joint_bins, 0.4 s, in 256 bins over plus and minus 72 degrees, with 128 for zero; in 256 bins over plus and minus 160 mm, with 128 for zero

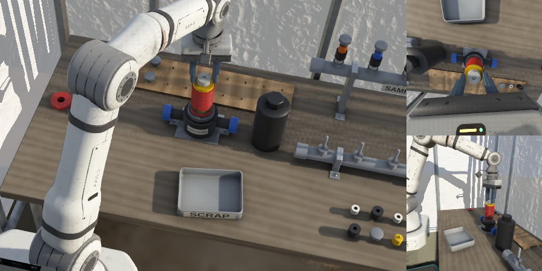R joints 20 18 94 0 69 147, 544 -181 188, 0 -1 -100, -22 98 -1, 40. Torso joints 371. Camera -530 -320 1354, 61 7 -79, 19 -98 6

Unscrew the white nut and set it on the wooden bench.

128 128 128 128 128 129 0 128
